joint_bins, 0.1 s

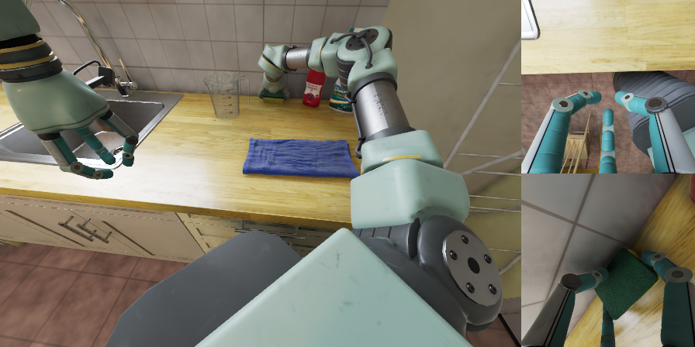R joints -66 138 46 63 -125 60 58, 717 -543 44, 56 -49 -67, -50 44 -74, 72, tips 0 -8 146, 54 31 149, -53 30 148. L joints 120 20 -89 98 -102 119 -63, 428 50 150, 0 0 -100, -21 -98 0, 24, tips 0 20 146, 17 -10 147, -17 -10 147. Torso joints 249. Camera 92 -46 373, 55 -37 -75, -56 -83 0

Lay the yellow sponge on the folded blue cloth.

131 128 127 130 128 130 128 124 128 128 128 128 128 128 128 128 128 128 128 128 128 128 128 128 44 128 128 128 128 128 128 128 128 128 128
